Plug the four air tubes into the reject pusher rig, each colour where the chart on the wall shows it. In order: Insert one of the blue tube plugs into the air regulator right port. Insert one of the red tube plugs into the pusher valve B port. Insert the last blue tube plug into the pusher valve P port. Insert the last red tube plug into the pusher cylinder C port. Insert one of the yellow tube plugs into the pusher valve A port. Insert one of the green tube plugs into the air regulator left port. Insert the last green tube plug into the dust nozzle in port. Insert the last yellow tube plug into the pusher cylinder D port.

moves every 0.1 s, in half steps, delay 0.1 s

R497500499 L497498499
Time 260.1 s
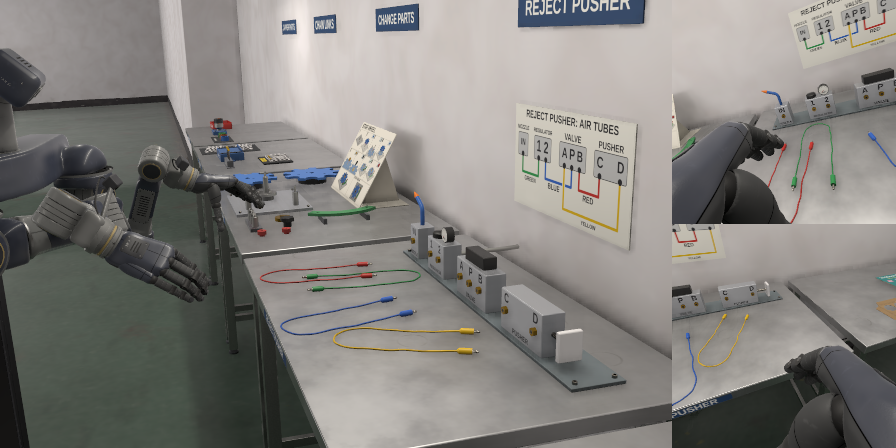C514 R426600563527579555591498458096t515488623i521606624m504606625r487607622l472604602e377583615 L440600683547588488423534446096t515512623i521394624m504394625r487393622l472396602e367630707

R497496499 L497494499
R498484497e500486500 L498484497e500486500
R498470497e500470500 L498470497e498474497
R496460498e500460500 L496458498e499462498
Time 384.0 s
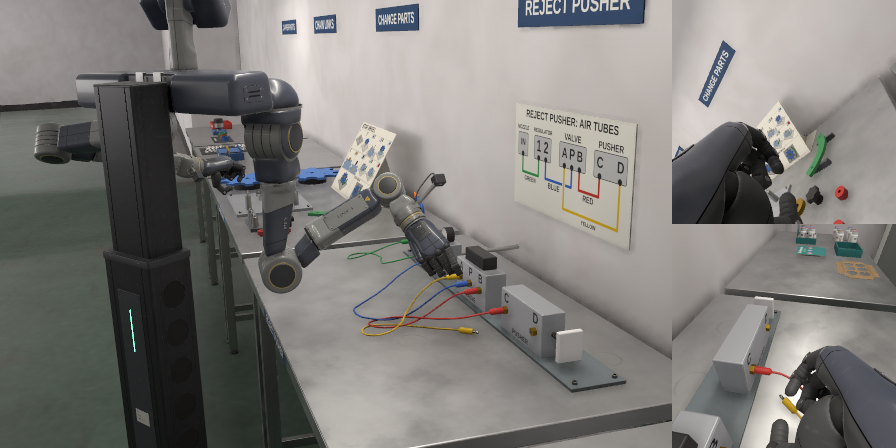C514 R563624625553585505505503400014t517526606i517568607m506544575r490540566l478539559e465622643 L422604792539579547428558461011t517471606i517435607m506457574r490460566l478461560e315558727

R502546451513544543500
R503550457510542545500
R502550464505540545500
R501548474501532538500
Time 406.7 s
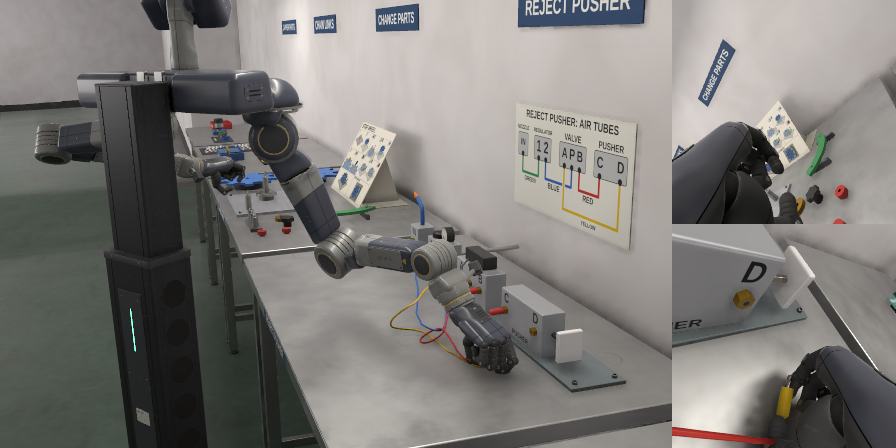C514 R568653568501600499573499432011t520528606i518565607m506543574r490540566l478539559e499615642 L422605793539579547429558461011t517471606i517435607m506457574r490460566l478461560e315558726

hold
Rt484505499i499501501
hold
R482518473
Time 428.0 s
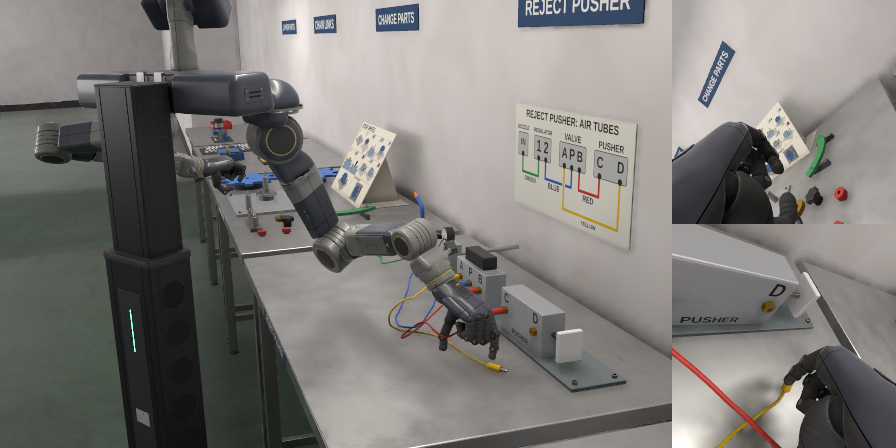C514 R560644579500600499582499443056t498496621i515591626m506544574r490541566l479539560e498614653 L422604792539579547428558461011t517471606i517435607m506457574r490460566l478461560e315558727

R490494527503498501500t509503502
R495496515t513503502
R497500506t512503502
Rt508503501
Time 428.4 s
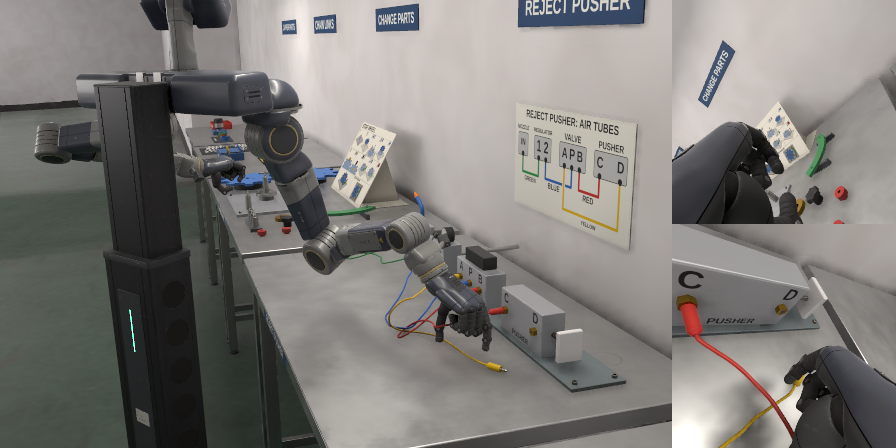C514 R559643584500600499583500444053t509499624i515592625m506544574r490541566l479539560e492616655 L422604792539579547428558461011t517471606i517435607m506457574r490460566l478461560e315558727

R499500498
hold
hold
R496492509
R493482520
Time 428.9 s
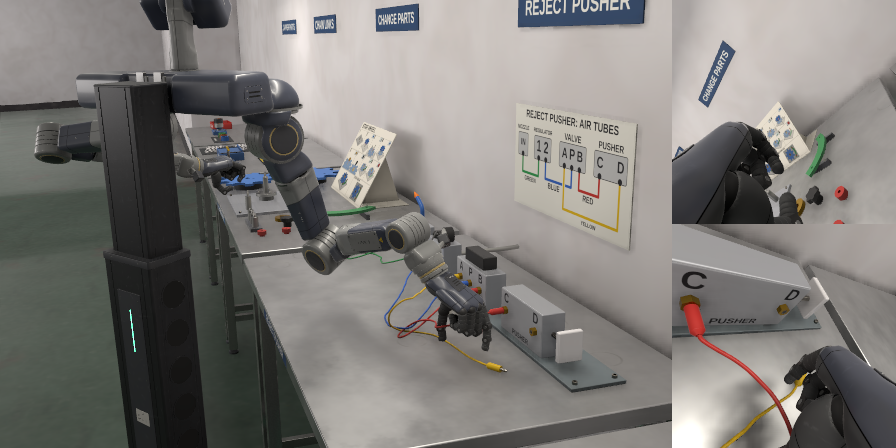C514 R559643585500600500583500444051t515502624i515592625m506544574r490541566l479539560e491616655 L422604792539579547428558461011t517471606i517435607m506457574r490460566l478461560e315558727

R492468523
R493456520
R497448511
R498448501
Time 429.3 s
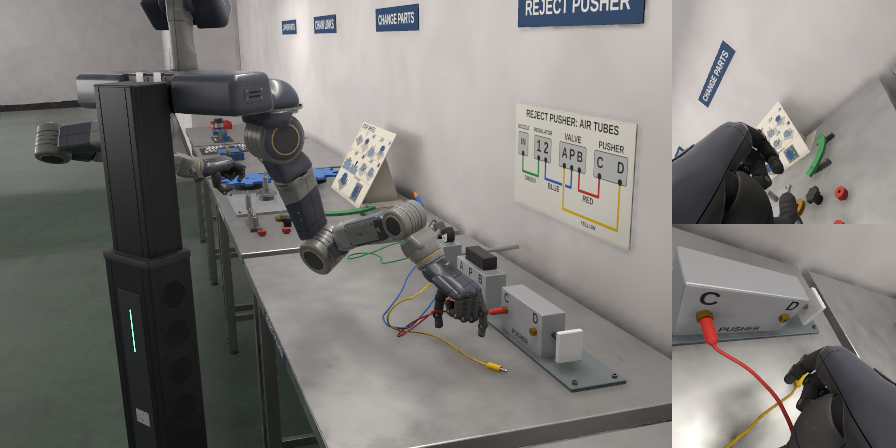C514 R557636589500600500583500444051t515502624i515592625m506544574r490541566l479539560e491616657 L422604792539579547428558461011t517471606i517435607m506457574r490460566l478461560e315558727

R500456493
R502468487e539480503
R501484490
R500496496
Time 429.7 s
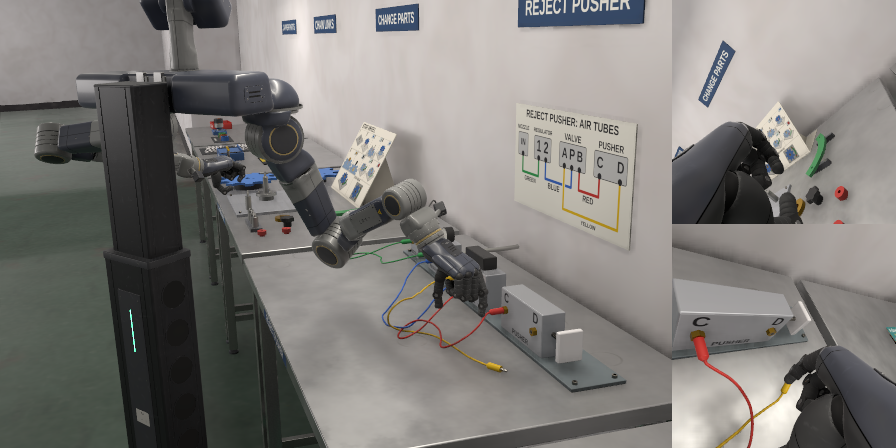C514 R558627589500600500583500444051t515502624i515592625m506544574r490541566l479539560e499612658 L422604792539579547428558461011t517471606i517435607m506457574r490460566l478461560e315558727

hold
hold
R501500495496508493500t501502499i500497497
R506498490494518485500t501507495i500488485
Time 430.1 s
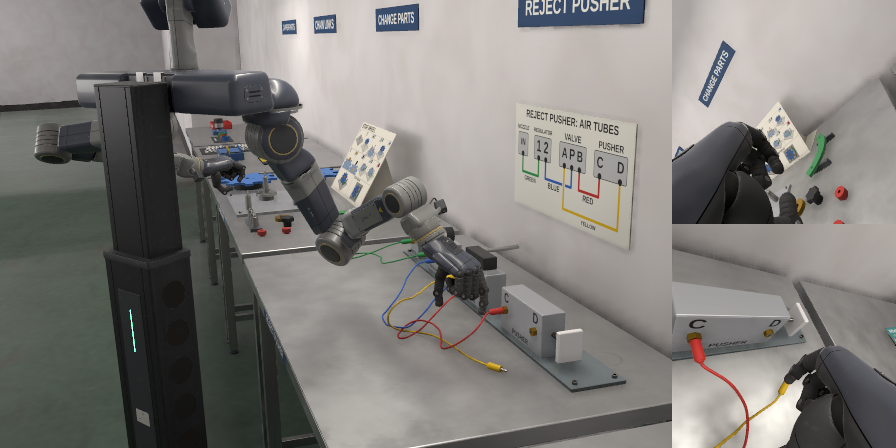C514 R558626588500600499582499443051t515502624i515592625m506544574r490541566l479539560e500611658 L422604792539579547428558461011t517471606i517435607m506457574r490460566l478461560e315558727

R507498484491530475500t501512487i501487483
R509498479488542468500t500511484i501490487
R511496475490548462500t500509487i501491495
R513496474493552460500t501511494i501490499e470494540
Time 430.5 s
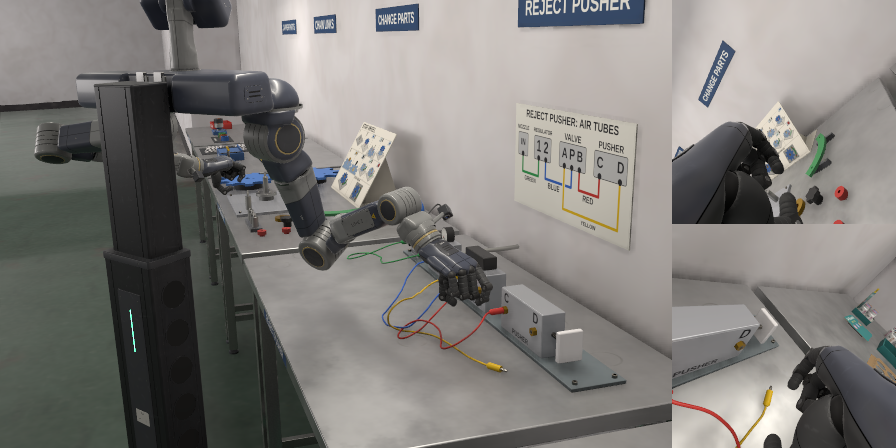C514 R561625584519598489562479425030t516515610i516576608m506544574r490541566l479539560e490615661 L422604792539579547428558461011t517471606i517435607m506457574r490460566l478461560e315558727

R516500475500556461500t501510498i501494500
R516504475507560464500t501510500i501495500
R516508475514560469500t500499499i501497499
R517510474523560475500t500505497i502489495m500500498r500500498l500500498
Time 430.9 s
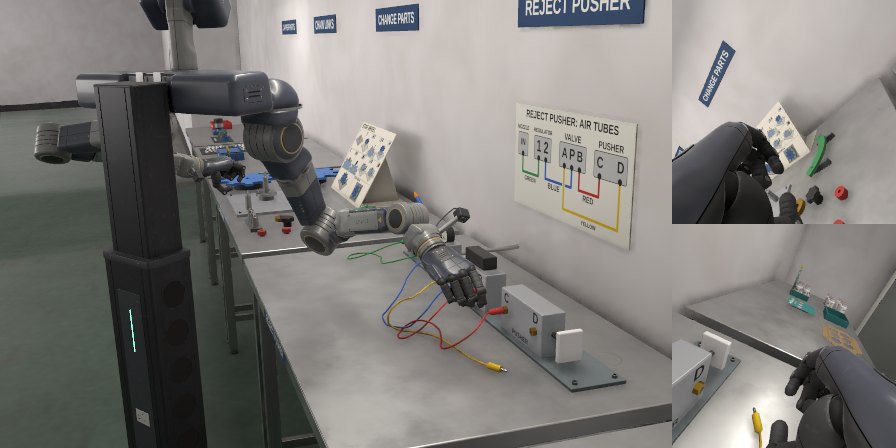C514 R565626578540589477511471405014t517527607i518567608m506544574r490541566l479539560e495605675 L422604792539579547428558461011t517471606i517435607m506457574r490460566l478461560e315558727

R517514474529562486500t500499500i500498500m499500500r500500501l501500500
R515520473531560498500t500502500
R514526476533558509500t500501500i499500501m500500501r500500501l500500501
R510532478533556518500t501511496i501490495m500500498r500500498l500501498
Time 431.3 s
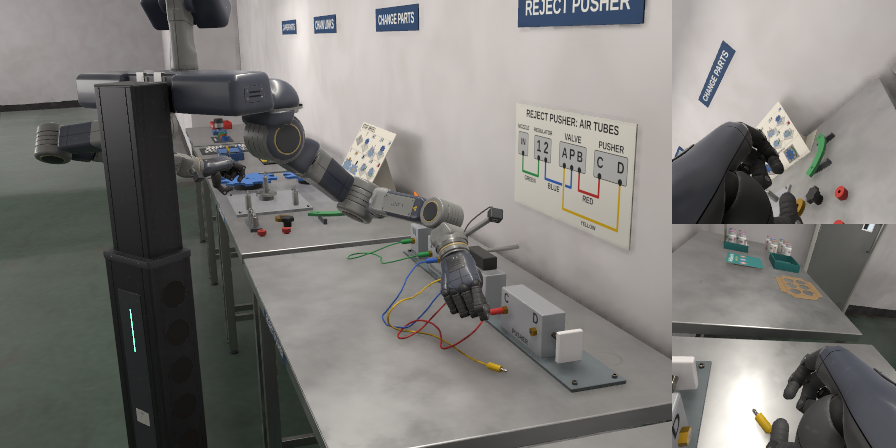C514 R569631573533593481466493406011t517528606i518564607m506544574r490541566l479539560e518589673 L422604792539579547428558461011t517471606i517435607m506457574r490460566l478461560e315558727

R508538482531548526500t501501500i500501500m501500500r500499500l499500500
R505542485529542530500m500500501r500500501l500500501
R504540491523534528500
R502538496517524525500
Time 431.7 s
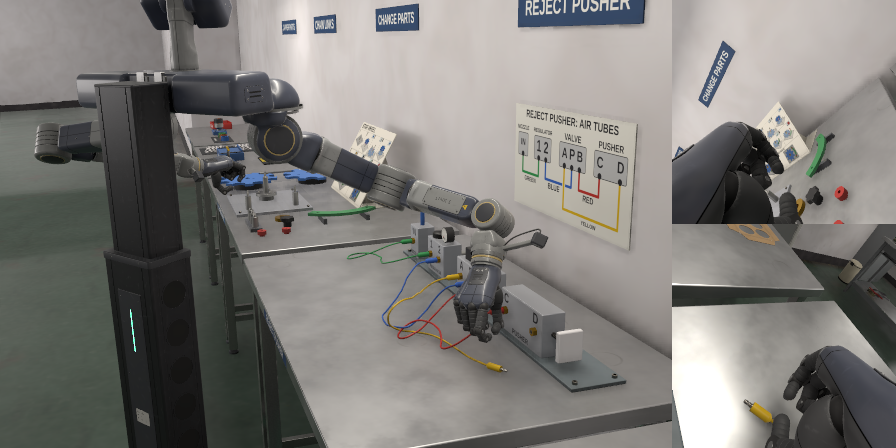C514 R569639570512599493439502421009t518530606i518563607m506544574r490540566l478539560e530582660 L422604792539579547428558461011t517471606i517435607m506457574r490460566l478461560e315558727

R502536499512514516500
R500532500507506508500
R498518501
R497506499500500500500
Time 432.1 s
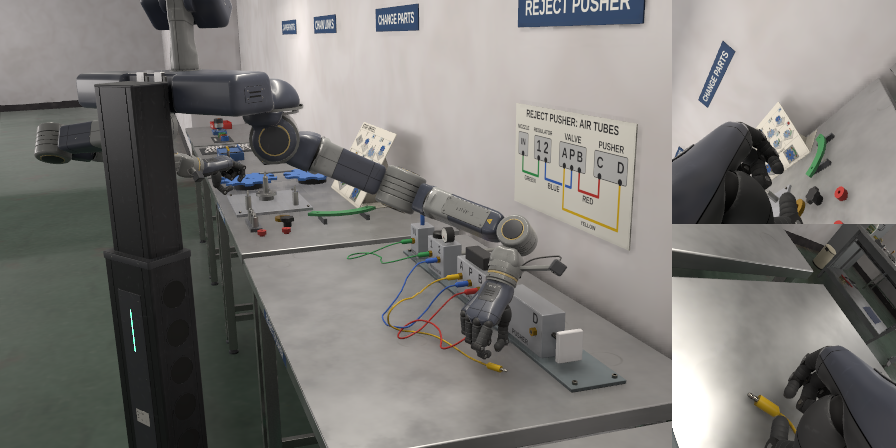C514 R569646570500600500431500427010t518529606i518565607m506544574r490541567l479539560e534580646 L422604792539579547428558461011t517471606i517435607m506457574r490460566l478461560e315558727

R498500501500500500500
hold
R499500498
R500510493
R498520489
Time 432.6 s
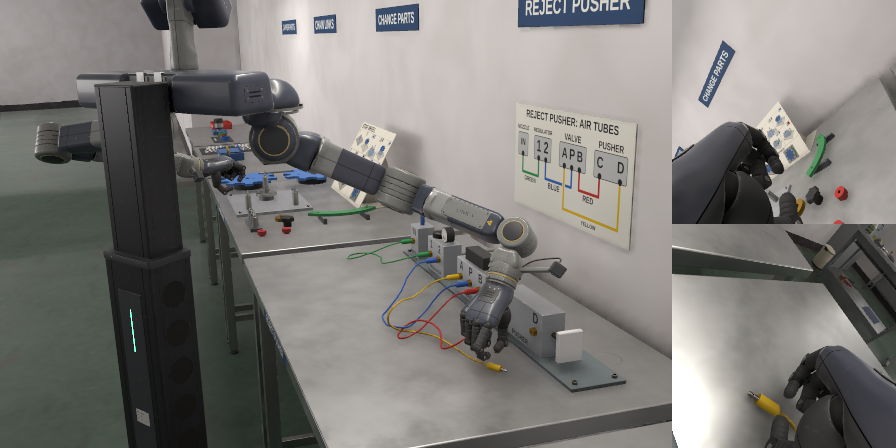C514 R569646570500600500431500427010t518529606i518565607m506544574r490541567l479539560e534581646 L422604792539579547428558461011t517471606i517435607m506457574r490460566l478461560e315558727

R499524491502498499500
R499526494
R498520497
R497514499
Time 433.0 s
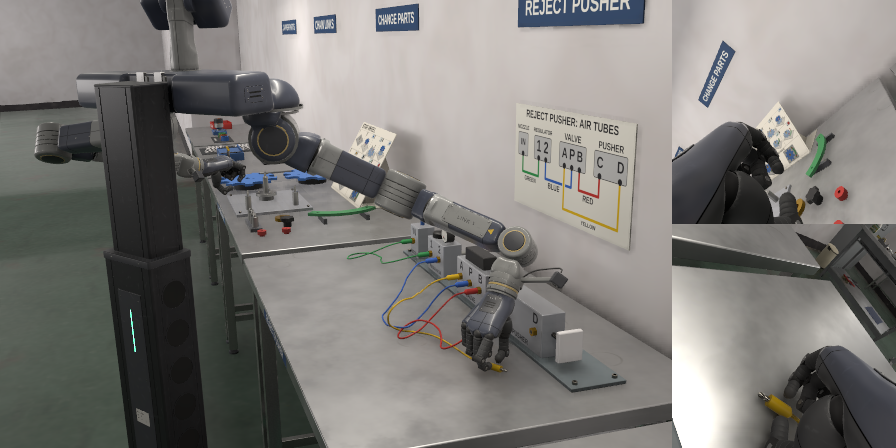C514 R569652569500600501432500427010t518529606i518565607m506544574r490541567l479539560e533583642 L422604792539579547428558461011t517471606i517435607m506457574r490460566l478461560e315558727

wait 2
Ri499501501
hold
Rt500504500i500497501
Ri500496501
